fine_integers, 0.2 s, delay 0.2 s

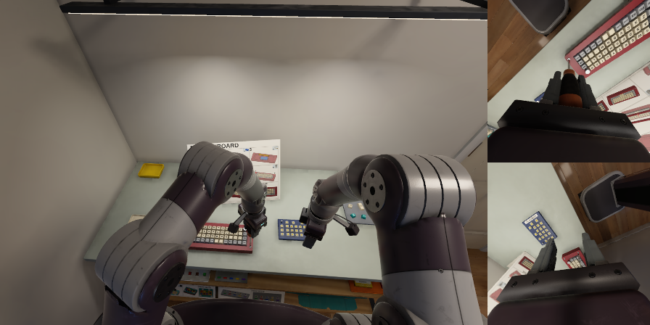R 358 -183 1111, -1 0 -100, -94 33 1, 50. L 405 1 1040, 0 0 -100, 76 65 0, 31. Base. Head 4 45. Camera 23 4 1769, 70 4 -71, 6 -100 0
35752,-18339,111123,18160,-25575,-93,5038,40451,61,104001,-13192,-28476,-43,3058,0,0,0,615,7934

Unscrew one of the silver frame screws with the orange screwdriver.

35741,-18332,111123,18161,-25576,-93,5038,40468,126,104019,-24546,-19546,-27,0,-10,-3,-1,615,7934
